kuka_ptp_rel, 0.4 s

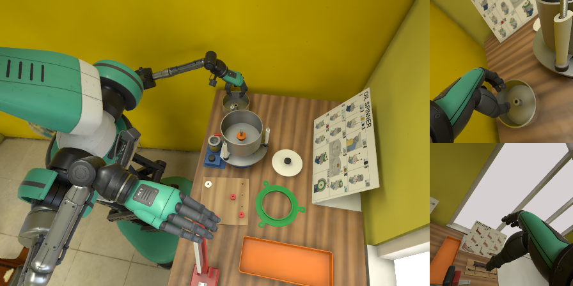R joints 133 63 -80 123 -113 92 -116, 452 -219 571, 49 -9 -87, 85 -15 50, 96, tips 15 -12 123, 21 106 124, 4 106 125, -13 107 122, -28 104 102. L joints -13 41 32 112 48 -73 -1, 409 483 121, 0 0 -100, -99 -11 0, 33, tips 15 -22 124, 24 -70 125, 6 -70 125, -10 -40 66, -21 -39 59. Torso joints 289. Base. Camera 574 -343 1129, -18 47 -86, 97 22 -8

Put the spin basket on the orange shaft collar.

L: PTP_REL {A1 -0.83, A2 -1.58, A3 -1.20, A4 -2.57, A5 -0.86, A6 3.61, A7 -2.11}
L: GRIP(33.6)
L: SET_index({index_x 0.0, index_y -1.5, index_z -0.1})
